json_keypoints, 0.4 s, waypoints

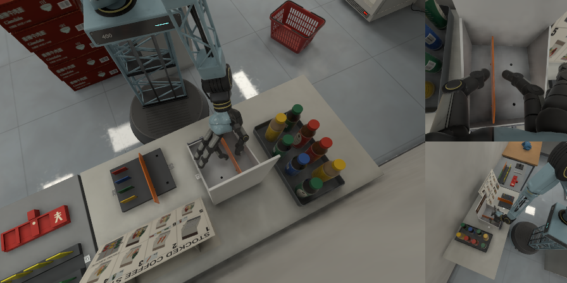R 663 283 135, 64 1 -77, 13 -99 10, 25, tips 0 -25 176, 30 124 157, 0 23 178, -30 124 157. Base. Camera 913 184 902, -38 5 -93, 24 97 -4
{"arm": {"points": [586.3, 281.8, 226.9, 660.1, 304.9, 132.4, 665.9, 260.6, 136.7], "thumb": [0.0, -25.1, 176.1], "index": [30.3, 124.2, 157.2], "middle": [0.0, 23.0, 178.1], "ring": [-30.3, 124.2, 157.2]}, "base": [0.0, 0.0, 0.000]}

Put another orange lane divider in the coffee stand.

{"arm": {"points": [585.3, 213.2, 248.2, 656.8, 236.5, 151.9, 662.8, 191.5, 156.3], "thumb": [0.0, -25.4, 176.0], "index": [30.3, 124.6, 156.9], "middle": [0.0, 23.1, 178.0], "ring": [-30.3, 124.6, 156.8]}, "base": [0.1, 0.0, 0.000]}
